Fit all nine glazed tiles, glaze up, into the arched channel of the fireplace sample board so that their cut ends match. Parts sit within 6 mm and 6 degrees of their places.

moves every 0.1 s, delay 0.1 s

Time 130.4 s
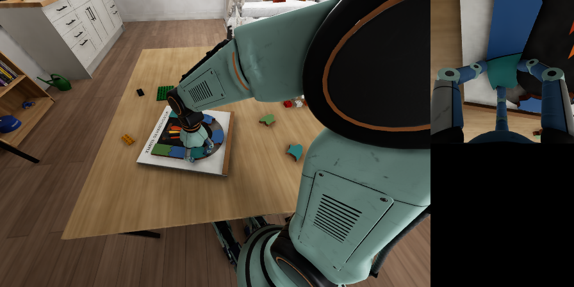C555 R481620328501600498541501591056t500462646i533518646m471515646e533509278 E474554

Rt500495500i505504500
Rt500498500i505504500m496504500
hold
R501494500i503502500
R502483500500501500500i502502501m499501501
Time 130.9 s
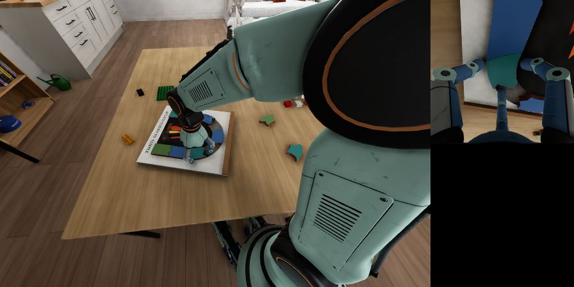C555 R482619328501600498541501591069t500458646i539522646m464520646e534508278 E474554

R509471501503503502500t500494501i504503501m494504501
R518463503507507506500t500494500i502502500
R524464509511511511500
R523473517516513514500
R520483523519514515500
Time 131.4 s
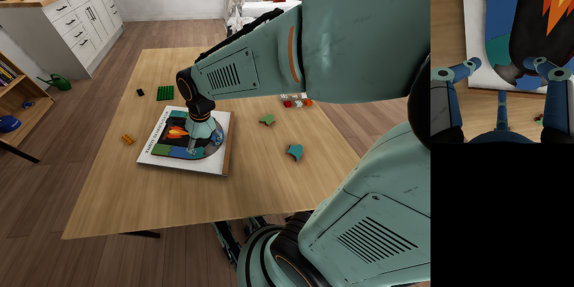C555 R489603331489599512553496585080t500452646i541524647m459524647e548503261 E474554

R519489525520513515500
R521493524520513514500
R525494523521513512500
R532495523519514509500
R541495524513516505500
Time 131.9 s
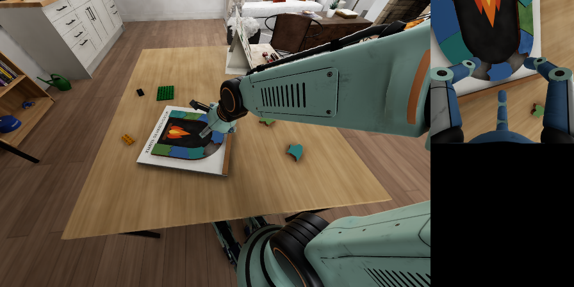C555 R501597345473582551575484565080t500452646i541524646m458524647e553503246 E474554

R548496523505517501500
R550497521496518497500
R545498517487516494500
R540499514481515494500
R539499510478516495500
